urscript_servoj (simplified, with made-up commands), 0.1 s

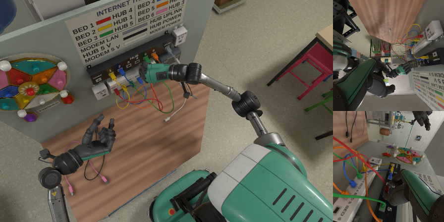R joints 85 24 -48 92 -124 57 128, 669 5 353, 88 3 -48, 1 100 8, 2, tips 15 34 124, 16 59 125, 7 45 63, -10 43 56, -22 42 51. L joints 106 82 -72 98 -22 68 -28, 511 239 440, 50 -80 32, 29 51 81, 17, tips 15 -25 125, 16 -69 125, 6 -43 74, -10 -40 66, -21 -39 60. Torso joints 193. Base. Camera 238 261 1099, 28 -29 -92, -55 -83 9
right: servoj([1.4833, 0.4260, -0.8328, 1.6131, -2.1648, 0.9867, 2.2277])
right: rq_move(249)
right: set_thumb([0.015, 0.034, 0.124])
right: set_index([0.016, 0.059, 0.125])
right: set_middle([0.007, 0.045, 0.063])
right: set_ring([-0.010, 0.043, 0.056])
right: set_little([-0.022, 0.042, 0.051])
left: servoj([1.8529, 1.4227, -1.2634, 1.7107, -0.3776, 1.1863, -0.4958])
left: rq_move(211)
left: set_thumb([0.015, -0.025, 0.125])
left: set_index([0.016, -0.069, 0.125])
left: set_middle([0.006, -0.043, 0.074])
left: set_ring([-0.010, -0.040, 0.066])
left: set_little([-0.021, -0.039, 0.060])
set_torso([0.193])
set_base([0.000, 0.000, 0.0000])

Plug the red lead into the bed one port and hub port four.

right: servoj([1.4876, 0.4238, -0.8343, 1.6072, -2.1582, 0.9892, 2.2178])
right: rq_move(255)
right: set_thumb([0.020, 0.063, 0.112])
right: set_index([0.022, 0.030, 0.111])
right: set_middle([0.007, 0.044, 0.063])
left: servoj([1.8514, 1.4224, -1.2642, 1.7110, -0.3764, 1.1855, -0.5007])
left: rq_move(210)
left: set_thumb([0.015, -0.024, 0.124])
left: set_index([0.015, -0.069, 0.125])
left: set_middle([0.006, -0.043, 0.073])
left: set_ring([-0.010, -0.040, 0.065])
set_base([0.000, 0.000, -0.0001])
